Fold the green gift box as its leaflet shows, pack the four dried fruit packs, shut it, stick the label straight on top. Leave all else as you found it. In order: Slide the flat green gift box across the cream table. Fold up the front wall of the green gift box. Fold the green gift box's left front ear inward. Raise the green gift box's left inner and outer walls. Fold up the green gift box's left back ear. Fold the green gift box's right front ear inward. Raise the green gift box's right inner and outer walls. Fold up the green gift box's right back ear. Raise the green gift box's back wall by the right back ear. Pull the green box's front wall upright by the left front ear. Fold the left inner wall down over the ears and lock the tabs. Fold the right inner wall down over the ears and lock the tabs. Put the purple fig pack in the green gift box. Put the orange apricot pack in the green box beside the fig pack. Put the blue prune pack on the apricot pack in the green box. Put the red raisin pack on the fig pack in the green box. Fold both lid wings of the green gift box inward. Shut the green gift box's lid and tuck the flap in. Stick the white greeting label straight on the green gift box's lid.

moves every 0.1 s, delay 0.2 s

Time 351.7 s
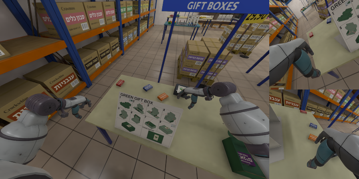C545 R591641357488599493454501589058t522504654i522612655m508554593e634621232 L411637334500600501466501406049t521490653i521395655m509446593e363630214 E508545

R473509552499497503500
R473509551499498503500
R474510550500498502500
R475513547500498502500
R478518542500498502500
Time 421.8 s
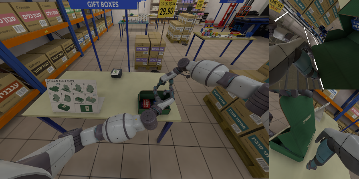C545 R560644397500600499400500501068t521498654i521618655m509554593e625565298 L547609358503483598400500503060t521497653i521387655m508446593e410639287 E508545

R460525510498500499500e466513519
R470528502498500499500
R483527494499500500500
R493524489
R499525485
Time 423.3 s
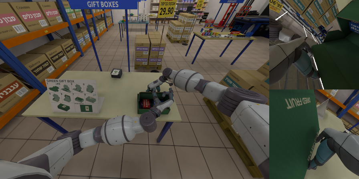C545 R540665397500600493400500501068t521498654i521618655m509554593e609578307 L545612356502482598400500502060t521496653i520386654m508446593e409640285 E508545

Rt500510501i501488502m500499496 L498528493511499501500i503503500
Rt501513501i502485502 L498530498513499501500t504502501i504504501
Rm500500496 L498532503514499501500e499505489
Rt504507501i503491501m500500496 L498533508515499502500t506503501i505505502
Rt504502500i503496500m500500496 L499530511514499502500t507502500
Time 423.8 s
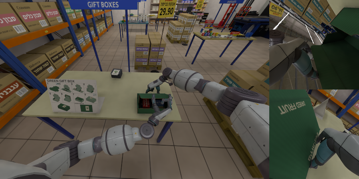C545 R540664398500600493400500502058t517505654i519613655m509554589e608578308 L544622350501466594400501502061t518496653i519385653m508446593e407645274 E508545

Rt503497500i502501500m500500496 L499523509506500500500
Rt502495499i501504500m500500496 L499516506496500497500i502505501
Rt501494499i501504500m500501497 L498506504490502493500
Rt501494499i501504500m500501500 L499497501487503489500t502502499
Rt501495500m500500503 L498493501486504486500t503501500i499499500
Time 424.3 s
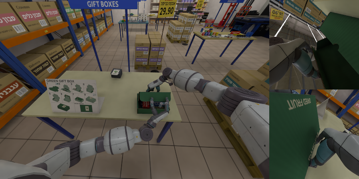C545 R540665397500600493400500502056t520506654i520612655m509554583e608578307 L544633352500458591400503502059t522497653i523389655m508446593e408645273 E508545

Rt501496500i501503500m500500504 L499492500486504485500i498497499
Rm500500504 L498492501487505485500
Ri501502500m500500504 L498492501487504485500
L498492503488502485500i499499500
Rt501500500i502500500 L498493504489498484500t506501500
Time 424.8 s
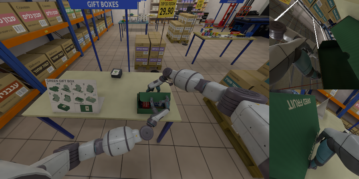C545 R540665397500600493400500502064t521500654i520615655m509554586e609578307 L543630353500480598404527505060t519498653i522388654m508446593e408647270 E508545

Rt501502500i502498500m500500499 L499494506490494484500t507501500e519510490
Rt501503500m500500497 L499495507491491484500e526512488
Rt501501500i501500500 L499494508493489485500e530512487
Ri501502500 L498495508493488485500t507502501
Rt500498500 L498495508492488486500t507502501
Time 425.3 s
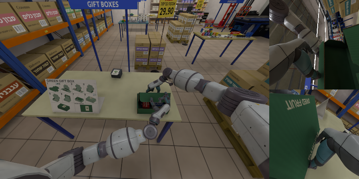C545 R540665397500600493400500502061t521502654i521613655m509554587e609578307 L542627355488499599414550490060t520497653i521387655m508446593e415651266 E508545

Ri501502500m500500501 L499496509491487488500
Rt500498500i501502500m500500502 L499499510489486492500
Rm500500503 L499500511488485495500
Rt501498500i501502500m500500503 L499502511488485496500
L499502510489486497500
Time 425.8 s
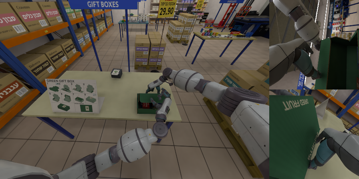C545 R540665397500600493400500502064t521501654i520615655m509554587e609578307 L540626359467518593429560463061t522498654i521387655m508446593e433656258 E508545

Rm500500502 L499502507492491498500e527500498
Rt500502500i501498500m500500501 Lt504501499
Rt500506501i501495501m500500497 Lt503500499
Ri501495501
Rt501503500i501498500m500500496 Lt502499500
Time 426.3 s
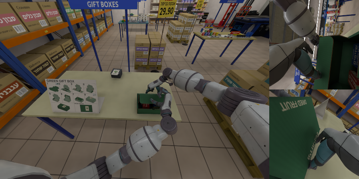C545 R540665397500600493400500502064t521500654i520615655m509554590e608578307 L539627362453531583438555444062t523499653i521387655m508446593e450657255 E508545

Rt501499500i501501500m500500496 L500505499500503502500
L500513497499508507500
Rt500497500i501502500m500500499 L499520495499513510500t502499501
Rt500497500i501502500m500500502 L497522494498516509500
Ri501501500m500500503 L497522493498517504500
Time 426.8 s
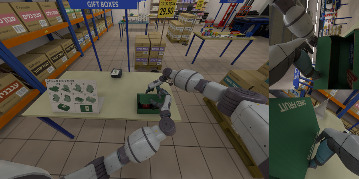C545 R540665397500600493400500502061t521503654i520614655m509554584e608578307 L539630361457530585432551447061t522498653i521387655m508446593e447657255 E508545

Rt501500500i501499500m500500502 L497520493497518499500
Rt501505500i501495500m500500499 L498521492496517497500e454493505
Rt501509500i502492501m500500497 L498521491496517497500t502499500e456491507
Rt501506500i502495501m500500496 L500521491496515501500e461490511
Rt501500500i501500500m500500496 L501521492494514506500t501498500i501500500
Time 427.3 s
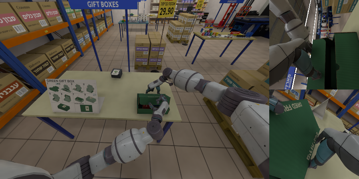C545 R540665397500600493400500502059t521504654i520612655m509554586e609578307 L539640357480534592418545465061t522498653i521387654m508446593e427656256 E508545

Rt500496500i501503500m500501497 L503517494493510510500
Rt500494500i500505500m500501499 L505514494493504514500t497497500
Ri500505500m500500502 L506511493494501517500t496496500i502499500
Rt501496499i501504499m500499504 L506507495495500519500t495496500i503499500
Rt501497499i501503499m500499505 L504504497497501520500t495495500
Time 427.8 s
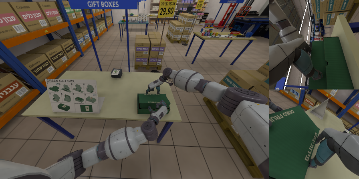C545 R540665397500600493400500502059t521504654i521612656m509555581e609578307 L541649352487541590409530473062t526499653i520388654m508446593e416652262 E508545

Rt501501500i501499500 L503501499497503519500t495496500i503498500
Rt500501500i501500500m500501500 L501500501496508515500t495496501e495486530
Rt501500500i500501500 L499498504493513509500i502497501
Rt500498500i500503500m500501500 L497498506491518504500t494496500
Ri501504500m500499502 L496497507490520501500i502497500
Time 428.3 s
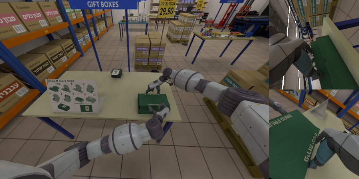C545 R540665397500600493400500502060t521502654i521612655m509555586e609578307 L541650351480541589403502477061t524499653i521388654m508446593e419649273 E508545

Rt500498500i502504500 L496501509490518500500t492492500i502497500
Rm500499503 L498508511489514500500t490490500
Rt501497499i503506499m500500506 L499517512489510500500t490487501
Ri504506499 L500522514489507500500t488485501
Ri503505499 L500519511491506499500t495493500i499501499
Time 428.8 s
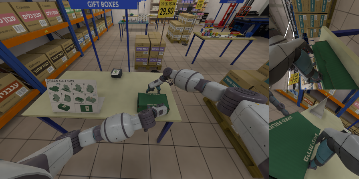C545 R541665398500600493400500504063t521500654i519614655m509554588e609578307 L540651352497557582400499497068t526504653i522386655m508446593e408639285 E508545

Rt500499500 Lt504503500
Ri501501500 L499503500498502500500t506506500
Li500502500
hold
Ri500499500 Lt502502500
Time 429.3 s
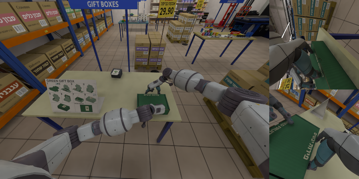C545 R540665396500600493400500502070t521497653i522620654m509554593e609578307 L540657355502564577400500502059t520495653i521385654m508446593e405635290 E508545

Li500502501
Ri500498500 L500503500
L500505500t502502500
L500505500t503502500
Ri500499501 Li501501500
hold
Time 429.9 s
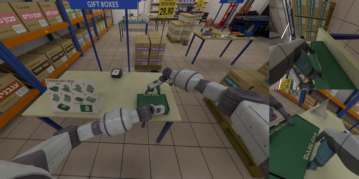C545 R540665397500600493400500501069t521497653i522619654m509554593e609578307 L540658355502564577400500503060t520497653i521387655m508446593e405635290 E508545

Ri499498501 Li502501500
Lt504501500
R500494501t500505500i500497500e501493502 L499496498t502498500i501503500
R500482503t500508500i500494499e504487502 L499485495t502494500i501505500
R500471504t500511500i500492499e505483502 L500474493t501491500
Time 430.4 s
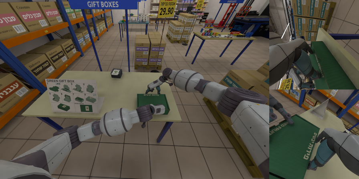C545 R540665396500600493400500501068t521497653i521617655m509554593e609578307 L540658355502564577400500502061t520498653i520387654m508446593e405635290 E508545

R500469503t500511500i500490500e505485502 L500469492t500495500i500505500
R500470503t500505500i500495500e504485502 L500469491t500496500i500505500
R500470504t500504500i500494500 L500470491i500503500
R499469504t500503500i500496500 L501475494t500492500i500508500m500500497
R500470504t500501500i500499500 L500488497t500498500i500501500m500500499
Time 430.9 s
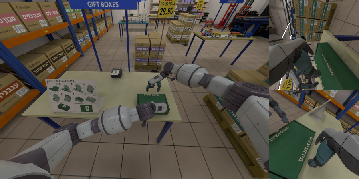C545 R540651398500600493400500501049t522510653i521606655m509554593e611571308 L540645351502564576400500503049t522490653i521395655m508446593e405633293 E508545

R500477503t500502500i500497500 Lt500496500i500504500
Rt500501500i500500501 Lt500502500i500497500m500500502
Ri500500501 L500500500i500498500
R500501500i500501500
hold
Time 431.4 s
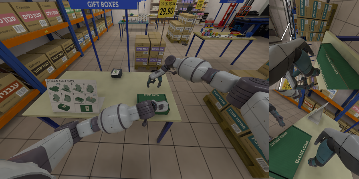C545 R540640400500600493400500501045t522513653i521603655m509554593e612566308 L540640350502564576400500502043t522486653i521398655m508446593e406632295 E508545

hold
B501504502
B502510506
B503518511
B504525515
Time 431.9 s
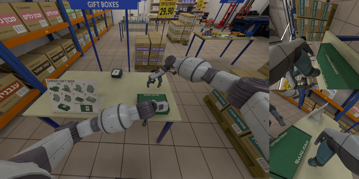C545 R539640400500600493400500501045t522513653i521603655m509554593e612566308 L540640350501564577400499502045t522487653i521397655m508446593e406632295 E508545

B505530518
B506534520
B506536521
B506536522
B506535521
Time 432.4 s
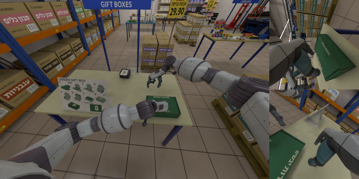C545 R540640400500600493400500501045t522513653i521603655m509554593e615566307 L540640350502564576400500502045t522487653i521397655m508446593e409632295 E508545

B505532519
B505527516
B504521513
B503514509
hold
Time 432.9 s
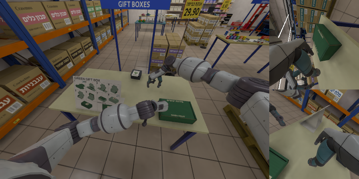C545 R540640400500600493400501501045t522513653i521603655m509554593e615566307 L540640350502564576400500503045t522487653i521397655m508446593e409632294 E508545

hold
hold
hold
hold
hold
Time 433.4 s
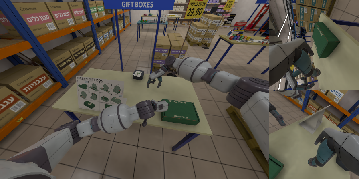C545 R540640400500600493400500501045t522513653i521603655m509554593e612566308 L540640350502564576400500503045t522487653i521397655m508446593e406632295 E508545

hold
hold
hold
hold
hold
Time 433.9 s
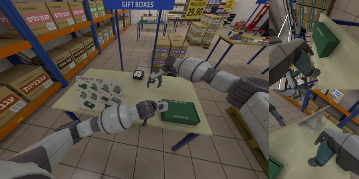C545 R540640400500600493400500501045t522513653i521603655m509554593e612566308 L540640350502564576400500502045t522487653i521397655m508446593e406632295 E508545

R494500503504495497500t500504500i500497500 L495499496496499499500t500497500i500503500
R489500505509489494500t500507500i500494500 L490498492492497499500t500493500i500507500
R485499506512486492500t500510500i500491500 L487497490490496498500t500490500i500510500
R486500505512487492500t500511500i501489500 L487497490489496498500t500489500i501511500
R488500506511487492500t500510500i501489500 L488498490489496498500t500490500i501511500
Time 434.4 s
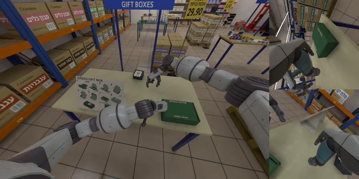C545 R537640401505600501400505492039t522518653i521599655m509554593e611565309 L538640348500569572400501500039t522483653i521401655m508446593e405632294 E508545

R488499506511487492500t499509500i501489500 L488497491490496499500t499491500i501511500
R487500506511486492500t499507500i500495500e492489507 L488498490490496499500t500491500i501506500
R487501505512486492500t500502500i500496500 L487497491490496499500t500496500i500505500
R488500506512487492500t500502500 L487498491489496498500t500497500i500504500
R488500506511487493500i501495499 L487497491489496498500i500502500
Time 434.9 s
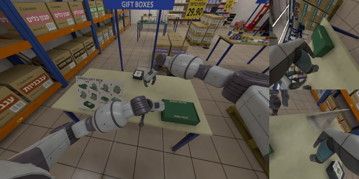C545 R531640405516596523407522472018t521531653i522585655m509554593e607561313 L531639342498581558400503493017t521468653i523416655m508446593e402632293 E508545

R488501506511487493500t501500500i500499500 L488498491489496498500t501494499i501506499m500500498
R487501506511486492500t500502500i500498500 L488498491490496499500t500498500i500501500m500500499
R488500506512486492500t500501500i500501500 L488498491490496499500t500496499i500504499
R488500506512486492500i500501500e494491504 L487498491490496499500t500501500i500498500m500500501
R489502506512487492500 L487498491489496498500
